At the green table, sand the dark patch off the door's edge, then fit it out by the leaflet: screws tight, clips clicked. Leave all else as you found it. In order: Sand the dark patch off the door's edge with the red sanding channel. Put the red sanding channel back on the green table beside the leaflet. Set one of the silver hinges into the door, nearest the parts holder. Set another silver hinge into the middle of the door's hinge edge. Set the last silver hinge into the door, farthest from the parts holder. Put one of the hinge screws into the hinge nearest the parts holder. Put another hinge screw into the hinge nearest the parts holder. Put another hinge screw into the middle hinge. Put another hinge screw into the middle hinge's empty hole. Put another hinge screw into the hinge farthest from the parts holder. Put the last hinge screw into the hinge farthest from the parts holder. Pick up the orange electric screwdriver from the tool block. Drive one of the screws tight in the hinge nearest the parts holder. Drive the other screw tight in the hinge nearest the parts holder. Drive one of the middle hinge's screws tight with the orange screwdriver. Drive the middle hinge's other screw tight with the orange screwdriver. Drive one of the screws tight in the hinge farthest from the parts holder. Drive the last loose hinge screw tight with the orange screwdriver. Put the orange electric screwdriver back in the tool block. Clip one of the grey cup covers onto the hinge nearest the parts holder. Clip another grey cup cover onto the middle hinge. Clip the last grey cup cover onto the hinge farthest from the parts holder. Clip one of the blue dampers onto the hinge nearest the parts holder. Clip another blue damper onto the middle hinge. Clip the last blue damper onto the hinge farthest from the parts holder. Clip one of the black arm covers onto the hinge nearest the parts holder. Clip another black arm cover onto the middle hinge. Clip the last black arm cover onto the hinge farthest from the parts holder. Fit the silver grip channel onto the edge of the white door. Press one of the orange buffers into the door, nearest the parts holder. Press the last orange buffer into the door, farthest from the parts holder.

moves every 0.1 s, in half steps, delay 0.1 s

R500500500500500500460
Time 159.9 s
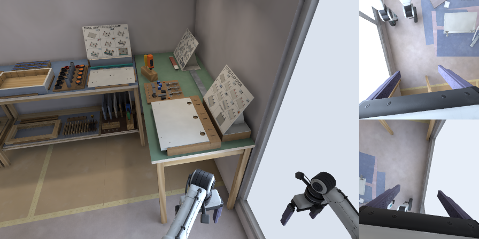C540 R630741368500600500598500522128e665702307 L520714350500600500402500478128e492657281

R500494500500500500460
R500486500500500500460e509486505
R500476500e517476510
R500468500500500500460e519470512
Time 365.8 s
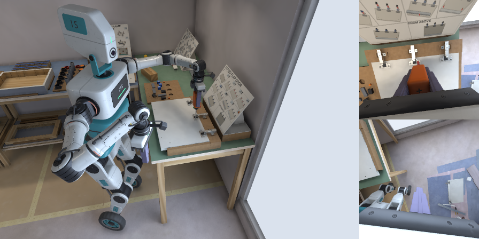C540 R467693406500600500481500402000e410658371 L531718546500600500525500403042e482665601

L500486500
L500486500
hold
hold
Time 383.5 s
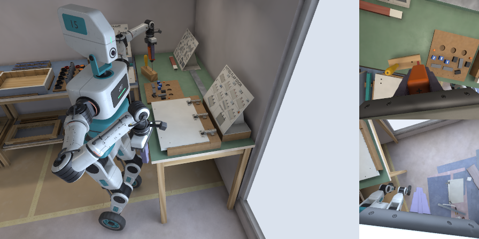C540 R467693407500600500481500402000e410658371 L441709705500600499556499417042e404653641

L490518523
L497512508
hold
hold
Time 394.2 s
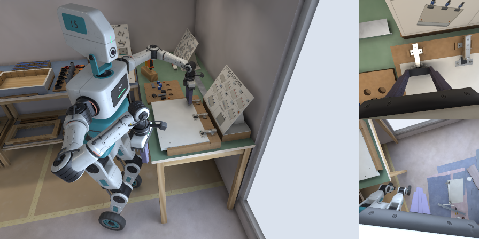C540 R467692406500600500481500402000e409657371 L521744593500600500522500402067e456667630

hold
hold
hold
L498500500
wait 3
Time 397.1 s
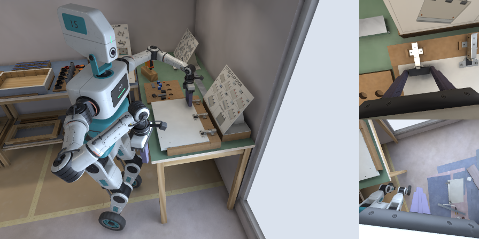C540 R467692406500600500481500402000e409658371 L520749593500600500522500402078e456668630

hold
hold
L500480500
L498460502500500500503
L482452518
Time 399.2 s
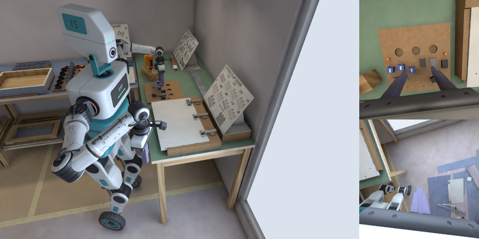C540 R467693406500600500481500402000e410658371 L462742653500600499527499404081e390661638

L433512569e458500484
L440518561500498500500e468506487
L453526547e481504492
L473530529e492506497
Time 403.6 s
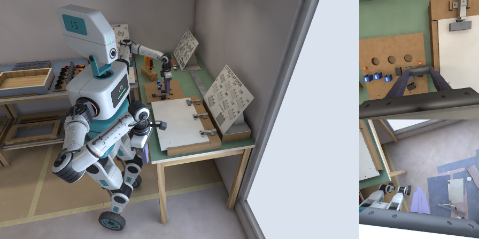C540 R467693406500600500481500402000e410658371 L483742618499600501526501403067e413663642

L559494415498502498500
L559496415
L560496417500502500500
L562496417500502500500e596504476
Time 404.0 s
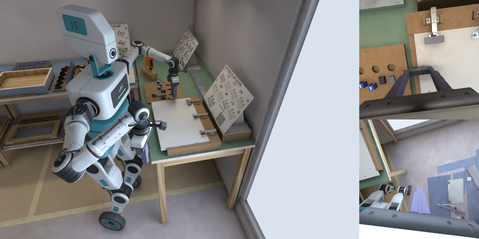C540 R467693406500600500481500402000e410658371 L496741599499600501525501403067e434665640

Re498494500 L562496417e593498468
L560498417e591500462
L560500417500502498500e588502454
L560498417
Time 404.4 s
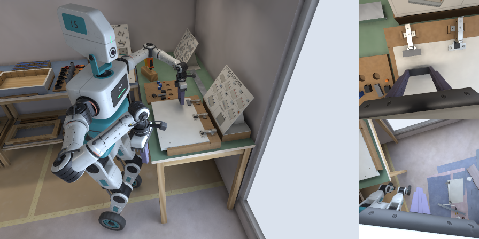C540 R467693406500600500481500402000e410658371 L509740580499600501524501403067e455665631

L560498417
L559500415498502498500
L560500417
L554500426500502498500
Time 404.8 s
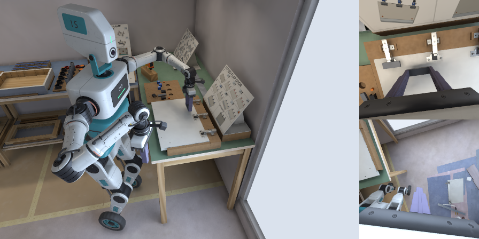C540 R467693406500600500481500402000e410658371 L522740562500600500523500403067e472666616

L544504437
L528516459
L514524482
L506516495
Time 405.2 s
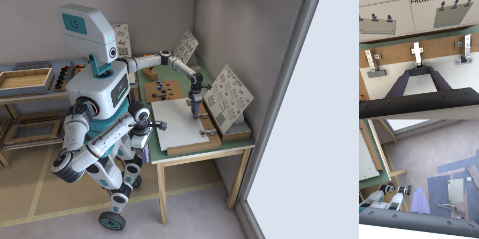C540 R467693406500600500481500402000e410658371 L529743552500600500522500402067e479668607

hold
hold
L500508500
L500516500
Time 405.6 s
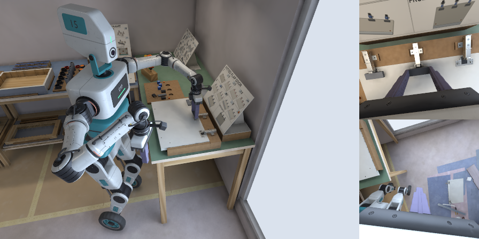C540 R467693406500600500481500402000e410658371 L529744552500600500522500402067e479669607

L500518500
L500518500
L500518500
L500518500
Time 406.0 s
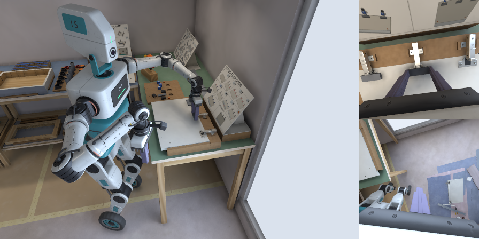C540 R467693406500600500481500402000e410658371 L529748552500600500522500402067e479670607

L500518500
L500526500
L500534498500502502500
L500538498
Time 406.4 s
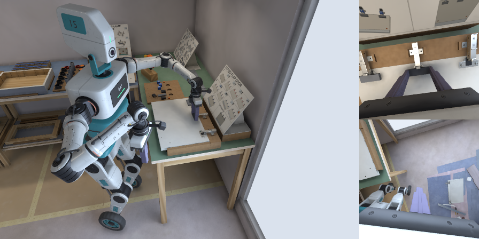C540 R467692406500600500481500402000e410658371 L529749552500600500522500402067e479671606

L500538498
hold
hold
R506500499 L500520498
L500504498
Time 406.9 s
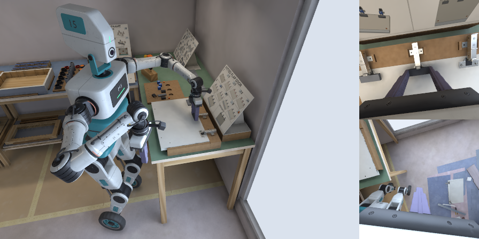C540 R467693406500600500481500402000e409658371 L529749552500600500522500402067e479671606

L500500498
R502500502 L500500498500502500511
hold
R500500500
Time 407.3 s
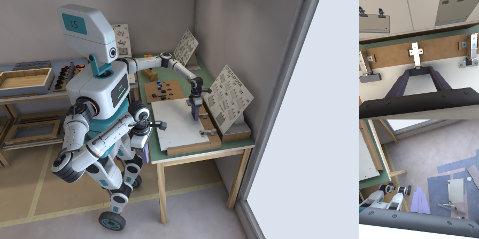C540 R467693406500600500481500402000e410658371 L529749552500600500522500402067e479671606

hold
hold
hold
L500480502e500486502
L496460504500500500495e497474508
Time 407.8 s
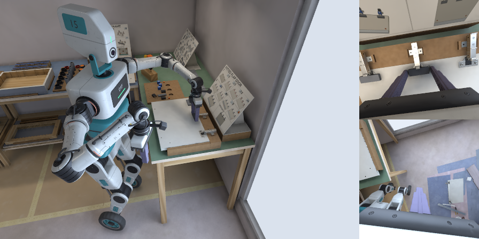C540 R467692406500600500481500402000e410658371 L529748552500600500521500402078e479669606

L484452520500508500500e486474524
L472458539500520500500e470484541
L460476555500528500500
L451494566500532500500
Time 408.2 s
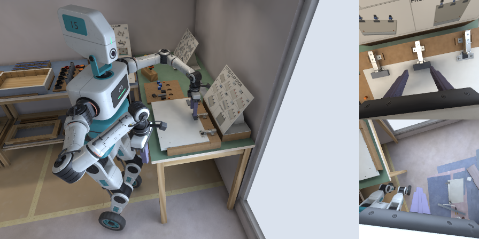C540 R467692406500600500481500402000e410658371 L525738558500600500511500401073e473665615

L449502570500534502500
L449500570500536502500
L447500570500536502500
L449502570500534500500
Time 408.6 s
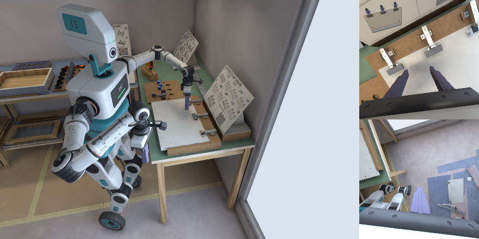C540 R467693406500600500481500402000e410658371 L514738573500600500484500401073e459665628

L449504568500534500500
L449504568500534502500
L449504570502534502500
L447506570502536502500
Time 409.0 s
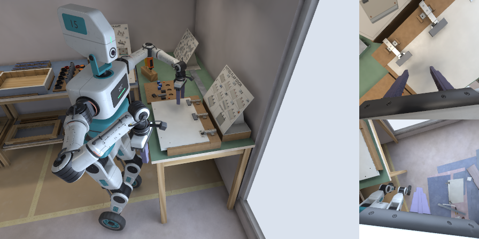C540 R467692406500600500481500402000e410658371 L502739589500600500459500409073e442665637

L447506570500536502500
L449506570500534502500
L449508568500534500500
L447510568500536500500e421496510
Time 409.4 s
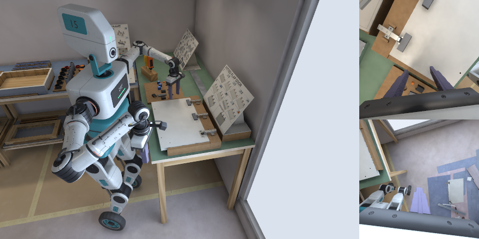C540 R467692406500600500481500402000e410658371 L491740604500600500436500423073e423663642

L447510570500536502500e426500506
L449510570500536502500e430498499
L449510570500536500500e429496495
L449512568500534500500
